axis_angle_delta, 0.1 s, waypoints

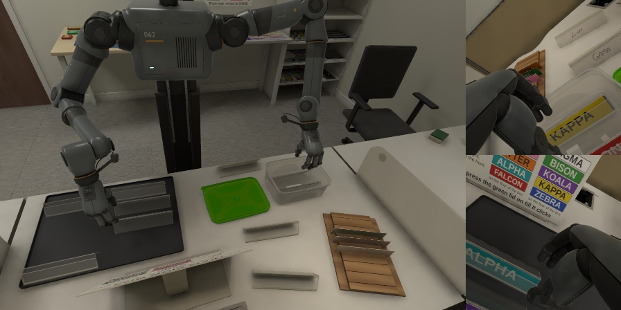R 501 -228 91, -22 17 -96, 98 5 -21, 42, tips 17 18 124, 26 76 124, 6 77 124, -13 41 66. L 409 470 150, 0 1 -100, -99 -13 0, 51, tips 16 8 123, 25 -59 125, 6 -60 124, -14 -60 121. Base. Camera 1032 29 814, -71 18 -68, 18 98 7

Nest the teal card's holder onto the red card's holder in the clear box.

right position: 0.8 1.2 -5.2; rotation: 0.14 0.91 0.38 4.3; gripper: 4.2; thumb: -0.1 0.1 0.0; index: 0.0 0.0 0.0; middle: 0.0 0.0 0.0; ring: 0.0 0.0 -0.1
left position: 2.6 -13.8 -0.4; rotation: -0.06 -0.94 -0.33 0.2; gripper: 4.7; thumb: 0.1 -2.0 0.1; index: 0.1 -1.4 0.0; middle: 0.0 -1.5 0.0; ring: -0.1 -1.5 0.0
base: 0.0 0.0 0.0
